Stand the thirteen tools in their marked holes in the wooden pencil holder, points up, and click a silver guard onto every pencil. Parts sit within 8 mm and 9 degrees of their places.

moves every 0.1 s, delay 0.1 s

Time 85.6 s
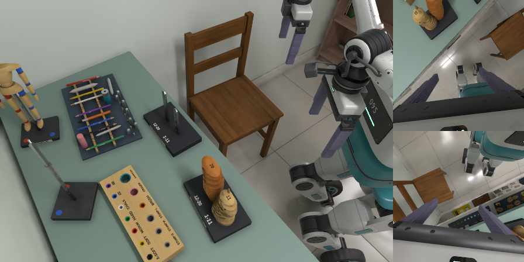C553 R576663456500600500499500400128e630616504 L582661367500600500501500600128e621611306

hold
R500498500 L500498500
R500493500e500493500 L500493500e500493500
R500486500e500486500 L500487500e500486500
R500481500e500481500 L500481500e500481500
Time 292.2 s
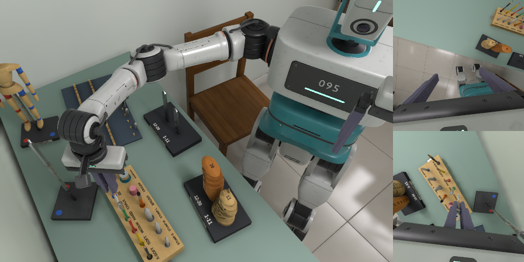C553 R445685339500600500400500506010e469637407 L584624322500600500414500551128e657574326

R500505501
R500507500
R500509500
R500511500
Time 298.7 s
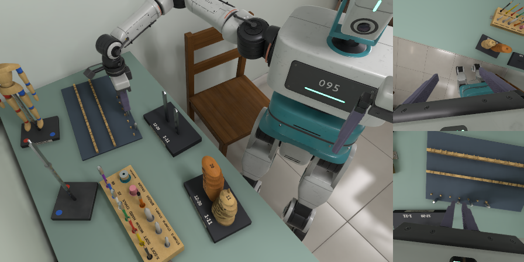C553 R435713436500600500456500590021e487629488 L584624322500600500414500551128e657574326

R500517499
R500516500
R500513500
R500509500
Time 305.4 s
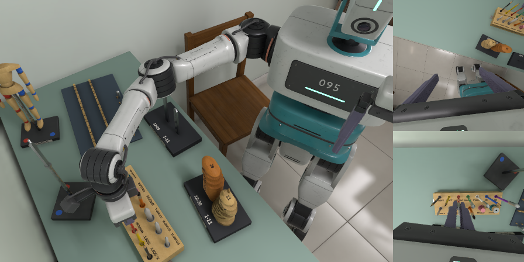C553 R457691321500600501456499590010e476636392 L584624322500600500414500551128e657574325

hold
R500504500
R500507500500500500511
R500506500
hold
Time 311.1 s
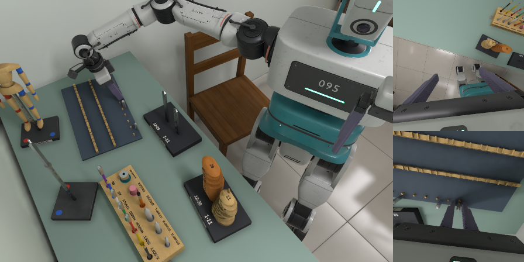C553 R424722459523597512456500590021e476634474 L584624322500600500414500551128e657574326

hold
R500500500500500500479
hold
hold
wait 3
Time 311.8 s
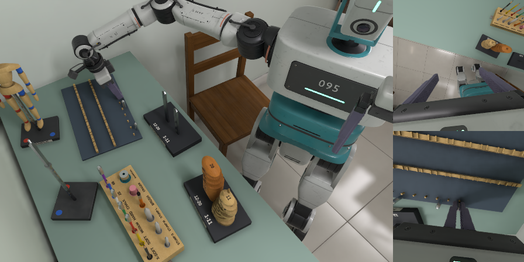C553 R424722459523597512455500590010e476634474 L584624322500600500414500551128e657574326

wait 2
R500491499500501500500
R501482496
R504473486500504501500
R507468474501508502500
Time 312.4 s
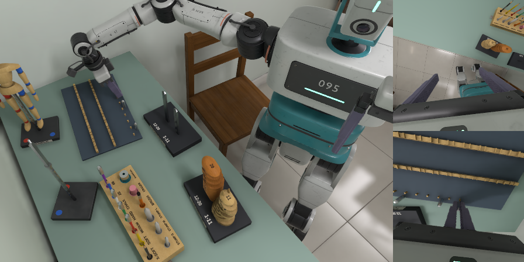C553 R424718459523597512456500590010e477634475 L584624322500600500414500551128e657574326

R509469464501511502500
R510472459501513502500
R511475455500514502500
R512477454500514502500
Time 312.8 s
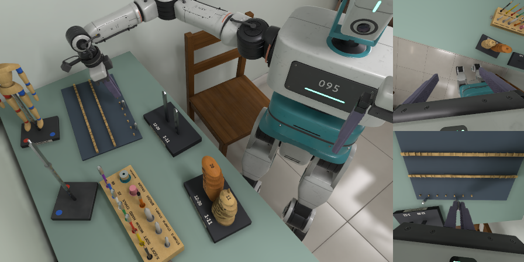C553 R427705444521597509471497596010e477633476 L584624322500600500414500551128e657574326

R512479453500514502500
R512481453500515502500
R512483452499515502500
R512483451499515501500
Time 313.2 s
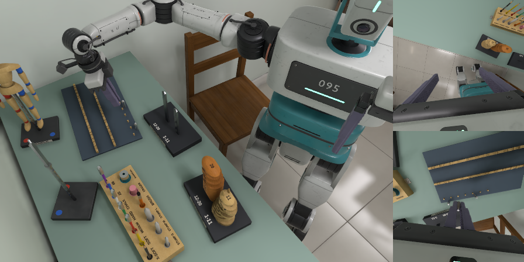C553 R432695424518598505492496600010e474634472 L584624322500600500414500551128e657574326

R513484451499515501500
R512486450499515502500
R513487450499515501500e490500474 Le500500499
R513487450499516501500
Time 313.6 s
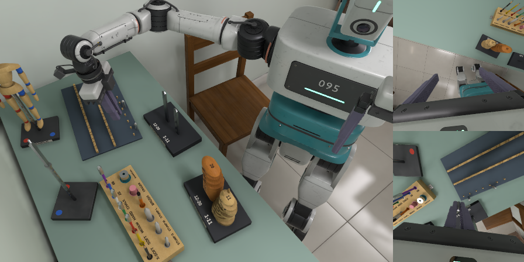C553 R438688402516599500514497599010e470636462 L584624322500600500414500551128e657574326

R512488450499516501500
R513491450499516500500
R513491449498516500500
R513492449498516501500
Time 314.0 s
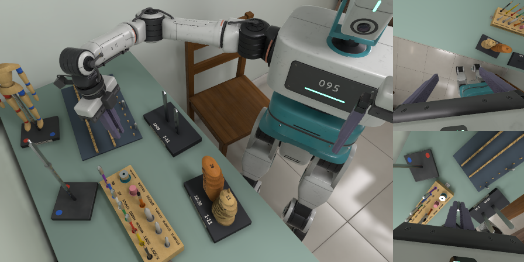C553 R443683380515599496538498593010e466636448 L584624322500600500414500551128e657574325

R514493449498516500500
R514493449497515500500
R514495449497515499500
R514496449498516499500
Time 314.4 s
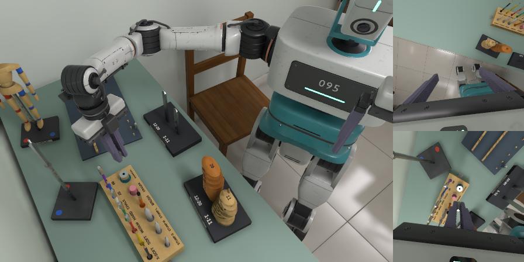C553 R449680358513599490558501581010e464636433 L584624322500600500414500551128e657574325

R514498449498516499500
R515499449497516499500
R515501449497516498500
R515504450497515497500
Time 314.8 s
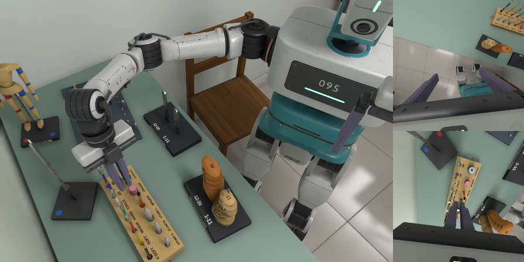C553 R456679335512598484576502565010e466635416 L584624322500600500414500551128e657574325

R514508453498514497500
R512511460498512498500
R508511474498508499500
R504510487499504500500
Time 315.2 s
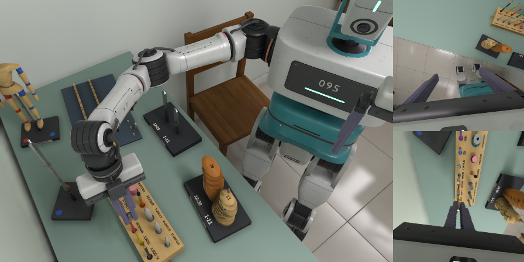C553 R462682315512597479588499548010e472636400 L584624322500600500414500551128e657574325

R501506495499502500500
hold
hold
hold
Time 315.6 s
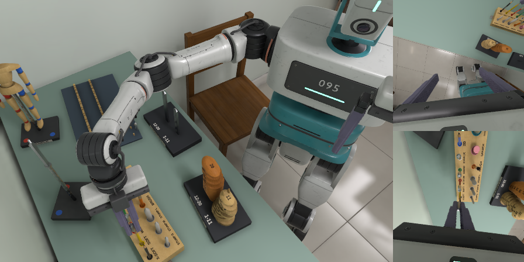C553 R463685312511597477590500544010e473637398 L584624322500600500414500551128e657574325

R501503501
R502505502
R501507502500500499500
R500509501
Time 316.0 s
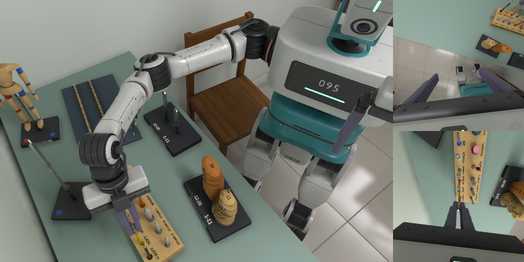C553 R464686312511597477590500544010e472638399 L584624322500600500414500551128e657574325

R500512500
R500513500
R500512500
R500511500
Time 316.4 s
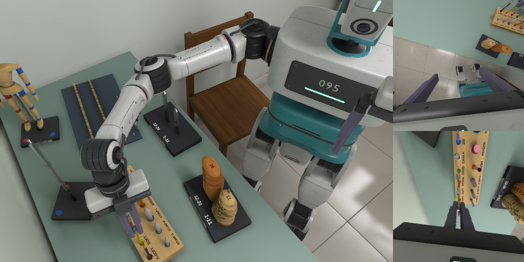C553 R464691312512597477590499544010e472640400 L584624322500600500414500551128e657574325

R500511500
R500512499e500503503
R500514500e500503502
R500517501e500504502
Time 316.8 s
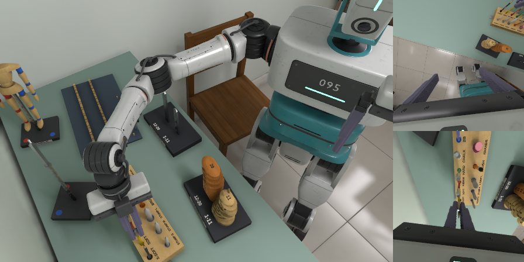C553 R464693312512596475590500544010e472641400 L584624322500600500414500551128e657574325

R499518502502500500500
R499516502
R499510502
R499503503
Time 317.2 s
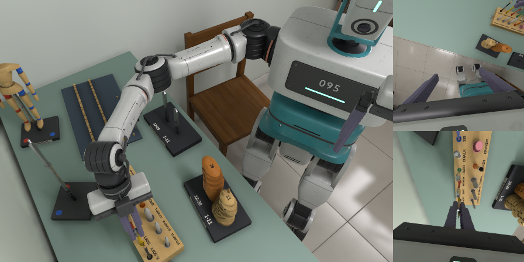C553 R464694312512596475590500544010e472641401 L584624322500600500414500551128e657575325

R499497502
R500493501
R501492500
hold
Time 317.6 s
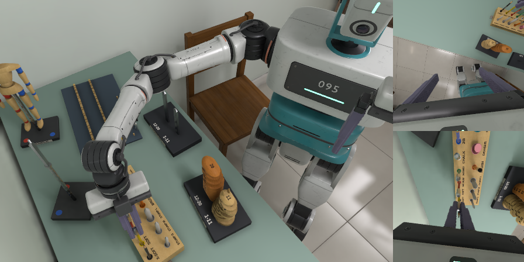C553 R464692312512596476590499544010e472640400 L584624322500600500414500551128e657575326

hold
hold
R500504500
R500508500500500500511
R500507500
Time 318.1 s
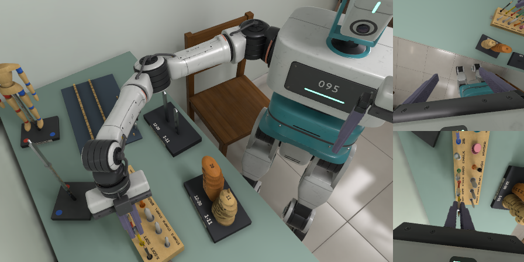C553 R464692312512596477590499544010e472640400 L584624322500600500414500551128e657575326

hold
hold
hold
hold
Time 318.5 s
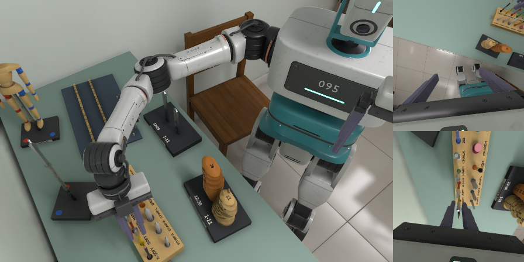C553 R464694312512596477590499544021e472640400 L584624322500600500414500551128e657575326

hold
hold
R499491501
R498480504
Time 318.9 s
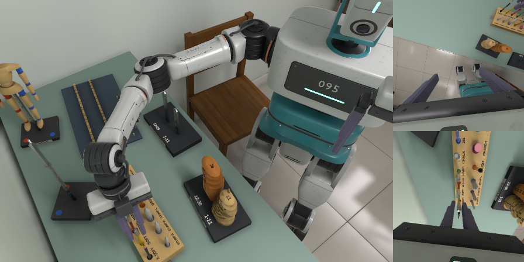C553 R464694312512596477590499544021e472640400 L584624322500600500414500551128e657575326

R497469511500499501500
R496466520501497501500
R494477535502495501500
R493492548503494502500
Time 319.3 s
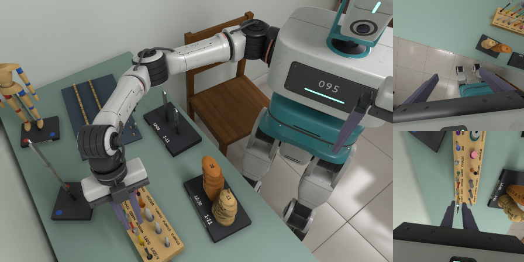C553 R462682317512597477589500546021e470636403 L584624322500600500414500551128e657575326

R493502554503493502500
R493506555503492502500
R493509554504492502500
R492511554504492502500
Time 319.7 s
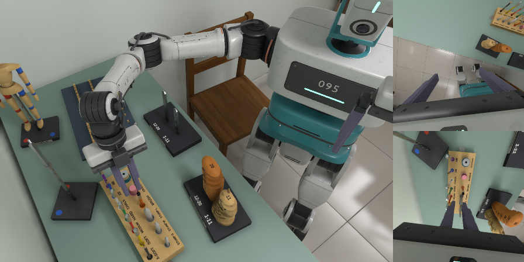C553 R459681339510598482584502554021e465636422 L584624322500600500414500551128e657575325

R492512554503492502500
R492512553503492503500
R492514552504492503500
R491515552504492502500
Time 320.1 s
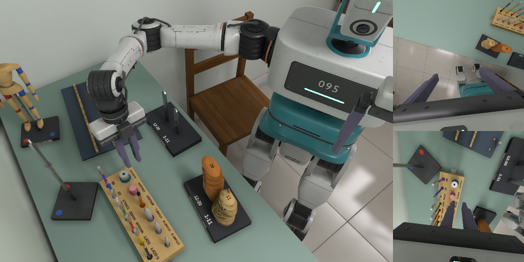C553 R456686363507599487577503564021e465638443 L584624322500600500414500551128e657575325

R491516552504493502500
R491517552503493502500
R490518551503493502500
R490519550503493502500
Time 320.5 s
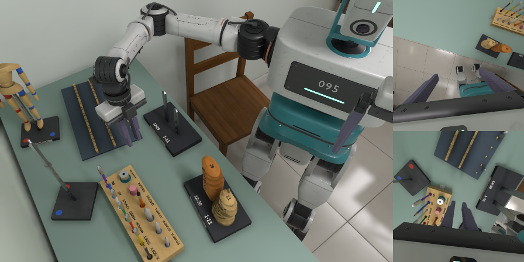C553 R452693385505600492569502573021e470637462 L584624322500600500414500551128e657575325

R490521549503493502500
R491522548503493503500
R492524544503493503500
R492524537503494502500
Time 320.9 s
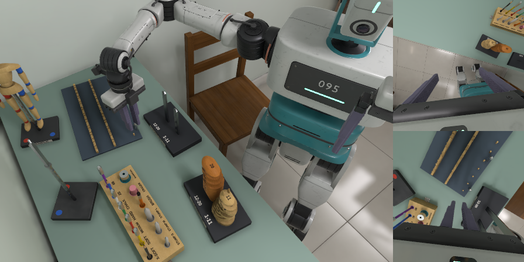C553 R448702407502600497560501580021e478633477 L584624322500600500414500551128e657575325

R494520524
R497514512501499501500
R499507505
R500502501
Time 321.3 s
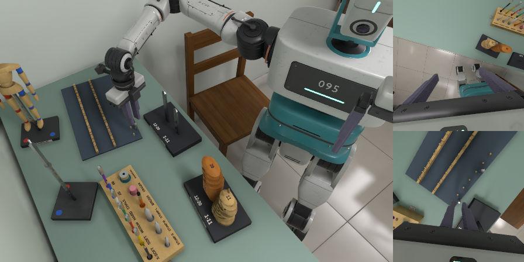C553 R445711418500600500556500583021e482630483 L584624322500600500414500551128e657575326

hold
hold
R501506499500500499500
R501511499
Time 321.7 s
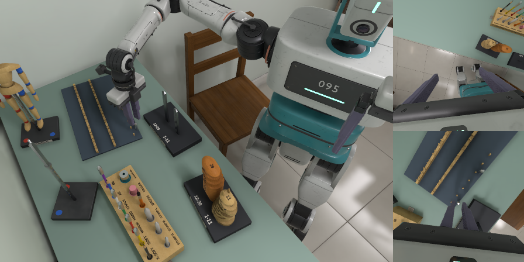C553 R445711419499600500556501583021e483630483 L584624322500600500414500551128e657575326

R501515500
R500517500500499500500
R500516500
R500513500
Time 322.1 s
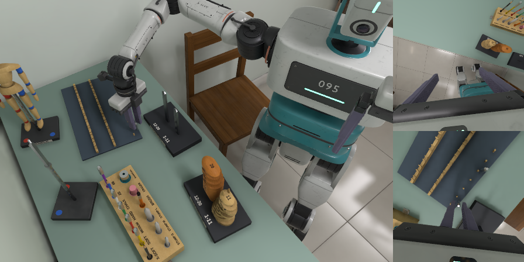C553 R446718418500600500555500584021e481630482 L584624322500600500414500551128e657575326

R500509500
R500506500
hold
hold
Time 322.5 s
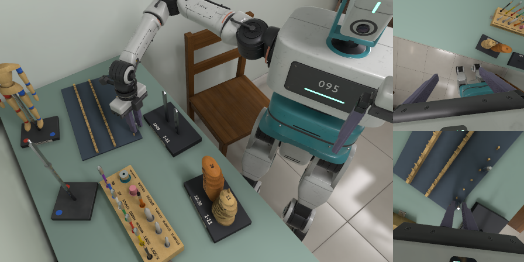C553 R446722418500600500555500584021e481631481 L584624322500600500414500551128e657575326

R500500500500500500479
hold
hold
hold
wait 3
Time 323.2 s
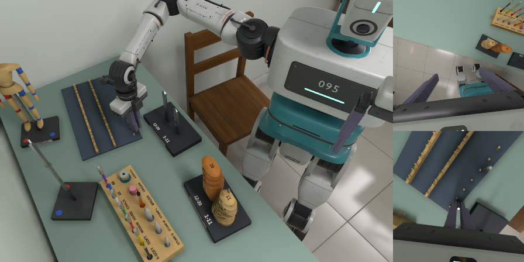C553 R446722418500600500555500584010e481631481 L584624322500600500414500551128e657575326

hold
R500490499
R500480497
R499470487
R497464475500501499500
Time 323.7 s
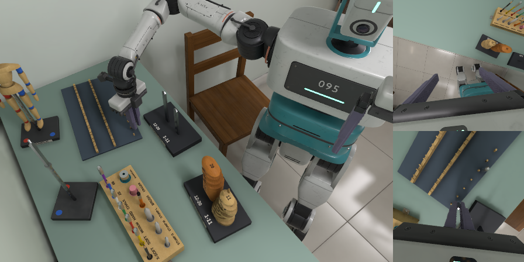C553 R446716417500600500555500584010e481630481 L584624322500600500414500551128e657575326

R496464465
R496467458500500499500
R496470455500500499500
R495472454e479509459
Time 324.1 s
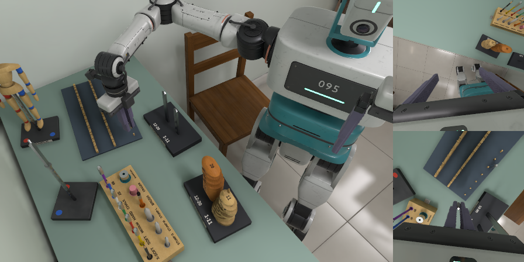C553 R444701401502600500555499583010e475634472 L584624322500600500414500551128e657575326

R495475453e482504456
R495477452e484502454
R495479451
R494480450
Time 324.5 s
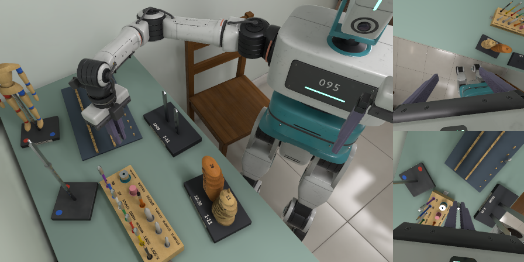C553 R442690381503600500555499583010e467637453 L584625322500600500414500551128e657574325

R494483449
R495486449
R495492451500500502500
R495498456
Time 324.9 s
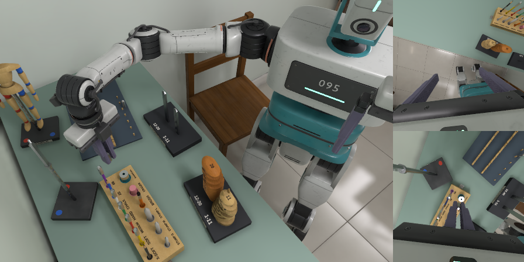C553 R440683358503600500556498583010e464636429 L584624322500600500414500551128e657574325

R496504470500500502500
R497509485
R498507495
hold
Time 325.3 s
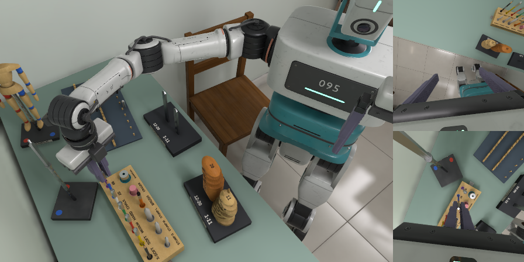C553 R438685347501600501556499583010e467635414 L584624322500600500414500551128e657574325

R500501500
hold
hold
R501502501
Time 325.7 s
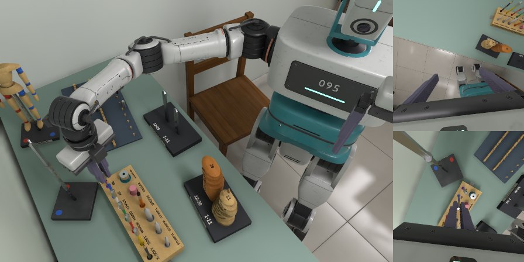C553 R438685347501600500556499583010e467635414 L584624322500600500414500551128e657574325

R502504501
R502507500
R501509500
R500512500
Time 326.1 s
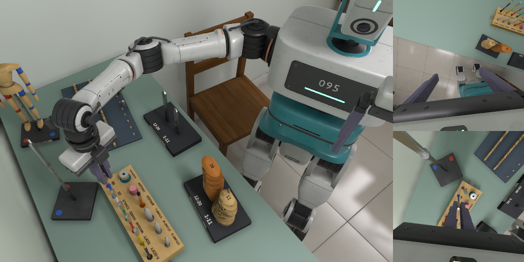C553 R439687347501600500556499583010e466636415 L584624322500600500414500551128e657574325

R500513500
R500512500
R500510500
R500511500
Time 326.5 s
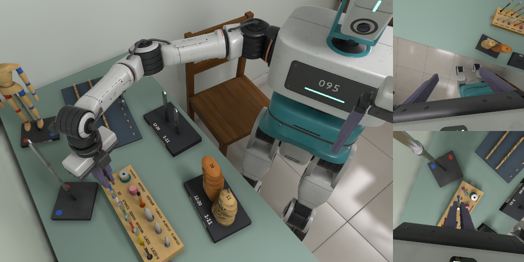C553 R439693347501600500556499583010e466638416 L584624322500600500414500551128e657574325

R500512500
R500515501500500500500
R499518501
hold
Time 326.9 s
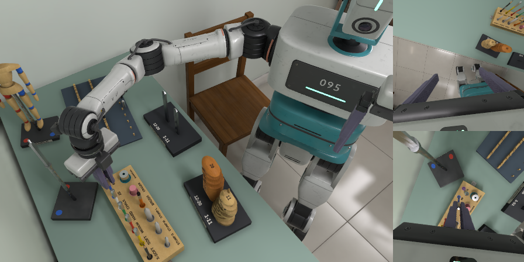C553 R439694347500600499556501583011e466639416 L584624322500600500414500551128e657574325

R499515502
R500507502
R500500502
R499494501
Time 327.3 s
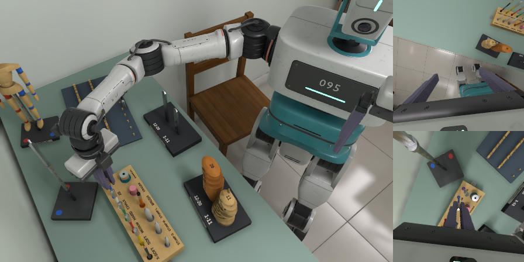C553 R439695347500600499556500583010e466640416 L584624322500600500414500551128e657574325

R500490500
R501491500
hold
hold
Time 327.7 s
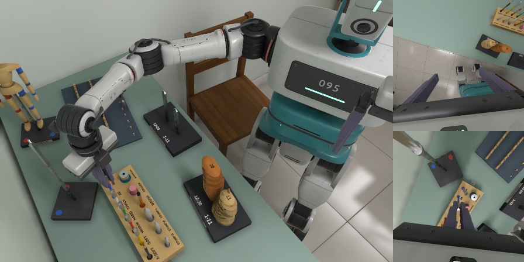C553 R439692348500600500556500583010e466639416 L584624322500600500414500551128e657574325

hold
R499504500500500500511
R499507499
R500506499
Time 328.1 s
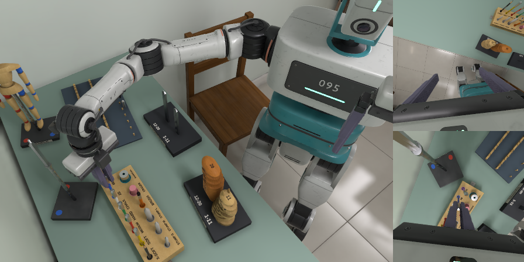C553 R439693348501600500556500583010e466639416 L584624322500600500414500551128e657574325

hold
hold
R499496500
R499481500
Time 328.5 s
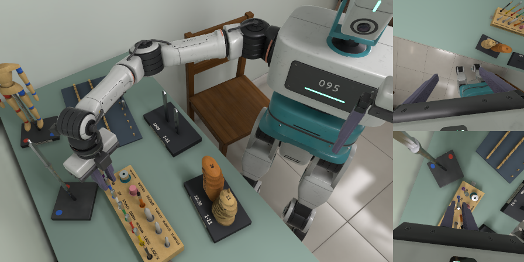C553 R439694347501600500556500583021e466639416 L584624322500600500414500551128e657574325

R500467500500500500479
R501476500
hold
R499502501
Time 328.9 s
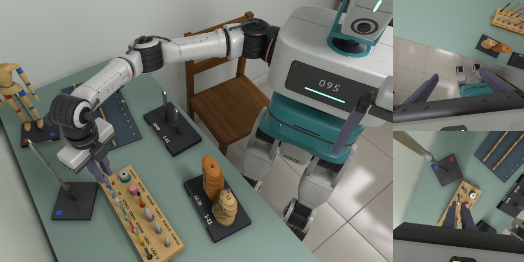C553 R439684347500600500556500583005e466635415 L584624322500600500414500551128e657574325

R499503501
R499503500
R500503500
R500503500
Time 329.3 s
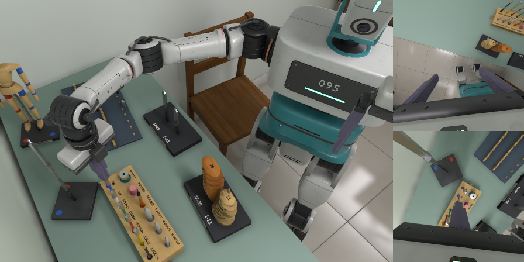C553 R438685347501600500556500583000e466636415 L584624322500600500414500551128e657574325

R500504500
R500507500
R500511500
R500515501
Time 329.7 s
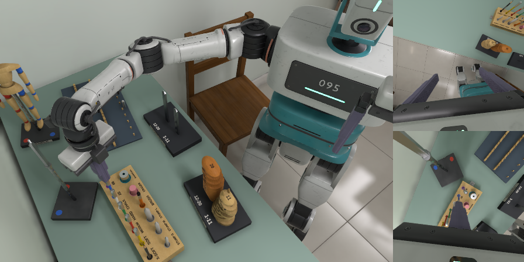C553 R439686347500600499556500583000e466636415 L584624322500600500414500551128e657574325

R499519501
R498519502
R498517502
R498509502
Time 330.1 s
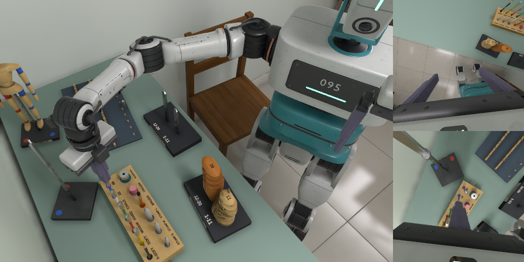C553 R439687347500600498556501583000e466637415 L584624322500600500414500551128e657574325

R498502502502500500521
R499498501
R500496501
R501495500
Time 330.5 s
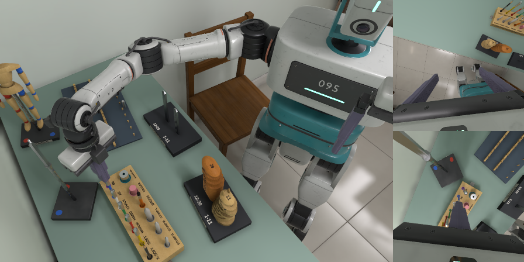C553 R438686347500600500556500583008e466636415 L584624322500600500414500551128e657574325

hold
hold
R499502500
R500508500
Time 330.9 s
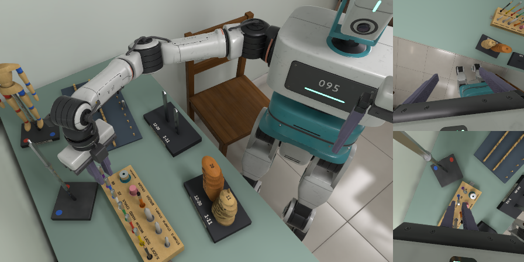C553 R439685347500600500556500583021e466636415 L584624322500600500414500551128e657574325

R500516500
R500519500
R500518500
R500511501
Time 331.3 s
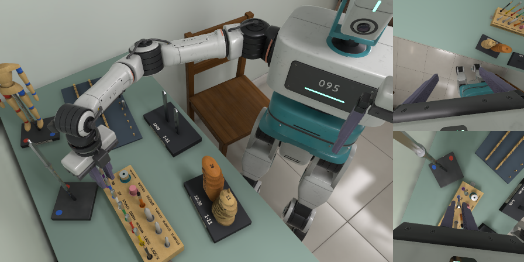C553 R439692347500600500556500583021e466638415 L584624322500600500414500551128e657574325

hold
hold
R500500499500500500479
hold
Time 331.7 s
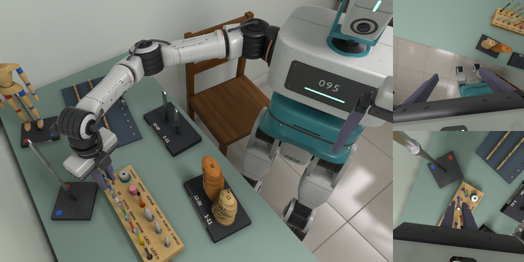C553 R439694348500600500556500583021e466639416 L584624322500600500414500551128e657574325

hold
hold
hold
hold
